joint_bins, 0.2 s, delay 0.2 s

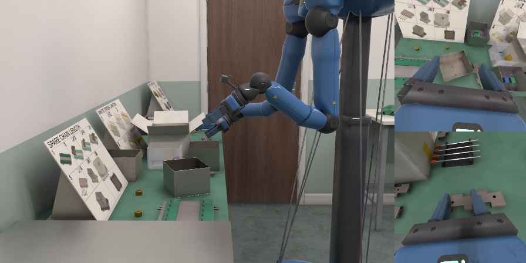R joints 55 11 70 55 -63 99, 501 -529 42, 81 11 -57, 14 -99 0, 48. L joints 22 -12 137 24 -75 156, 485 287 266, 81 -9 -57, -11 -99 0, 94. Torso joints 791. Base. Camera 462 1750 512, 4 -98 -19, -100 -4 -1

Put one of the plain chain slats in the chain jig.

133 129 133 127 122 129 130 128 128 128 128 128 128 255 128 128 128 128
